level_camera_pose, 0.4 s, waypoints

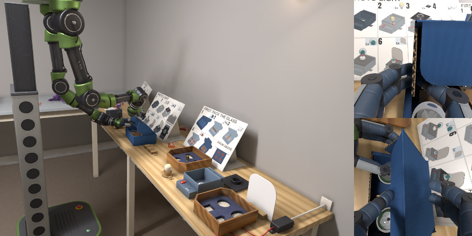R -231 561 1757, 14 74 66, 79 -49 38, 50, tips 0 -37 146, 12 31 147, -12 31 146. L -265 615 1844, 91 9 41, 40 10 -91, 0, tips 0 7 144, 12 -7 146, -12 -6 146. Base. Camera 714, 2 29 96, 100 -6 0
R442640689514574566579451538050t500500500i500500500m500500500 L434654711591509541540510409000t500500500i500500500m500500500 B500500500

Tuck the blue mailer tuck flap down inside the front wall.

R443641689515573566578450538047t500504500i500499500 L433654711591508541540510409000t500475484i500532478m500514494
